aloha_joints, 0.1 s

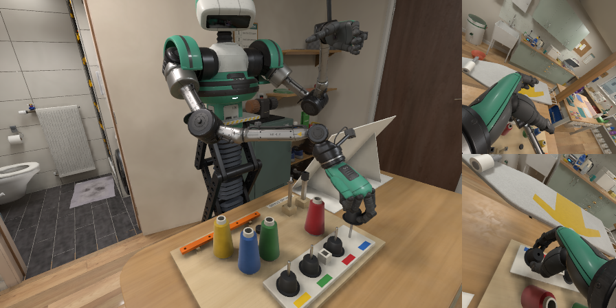R joints 45 7 -45 63 14 -62 49, 619 -27 109, 1 15 -99, 99 -12 -1, 28, tips 15 23 124, 25 66 126, 6 67 125, -10 43 56, -22 42 51. L joints 41 26 -17 127 49 -72 91, 468 25 531, 16 -94 -29, -98 -18 4, 96, tips 15 12 123, 21 -106 124, 4 -106 125, -13 -107 122, -28 -104 102. Torso joints 428. Base. Camera 842 -545 464, -78 51 -36, 56 83 -5
[0.718, 0.451, -0.290, 2.210, 0.863, -1.265, 1.585, 1.00, 0.015, 0.012, 0.123, 0.021, -0.106, 0.124, 0.004, -0.106, 0.125, -0.013, -0.107, 0.122, -0.028, -0.104, 0.102, 0.789, 0.115, -0.787, 1.094, 0.237, -1.085, 0.861, 0.29, 0.015, 0.023, 0.124, 0.025, 0.066, 0.126, 0.006, 0.067, 0.125, -0.010, 0.043, 0.056, -0.022, 0.042, 0.051, 0.428, 0.000, 0.000, 0.000]

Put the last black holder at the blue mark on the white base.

[0.718, 0.451, -0.290, 2.209, 0.864, -1.265, 1.584, 1.00, 0.015, 0.012, 0.123, 0.021, -0.106, 0.124, 0.004, -0.106, 0.125, -0.013, -0.107, 0.122, -0.028, -0.104, 0.102, 0.781, 0.102, -0.792, 1.049, 0.225, -1.042, 0.864, 0.14, 0.017, 0.039, 0.122, 0.023, 0.056, 0.124, 0.006, 0.062, 0.123, -0.010, 0.043, 0.056, -0.021, 0.041, 0.051, 0.428, 0.000, 0.000, 0.000]
